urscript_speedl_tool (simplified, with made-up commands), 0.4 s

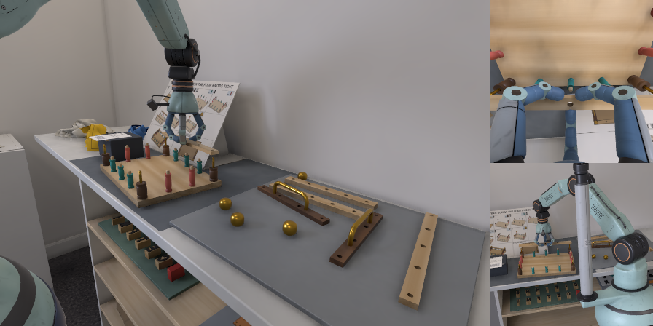R -174 194 803, -1 100 -1, -14 1 99, 24, tips 0 -20 131, 15 6 130, -21 11 132. Base. Camera 284, 1 30 96, 100 -3 0

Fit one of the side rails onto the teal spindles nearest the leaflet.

speedl(in_tool([0.002, -0.002, 0.020, -0.02, 0.01, -0.04]), a=5)
rq_move(238)
set_thumb([0.000, 0.000, 0.000])
set_index([0.000, 0.000, 0.000])
set_middle([0.000, 0.000, 0.000])
set_base([0.000, 0.000, 0.000])
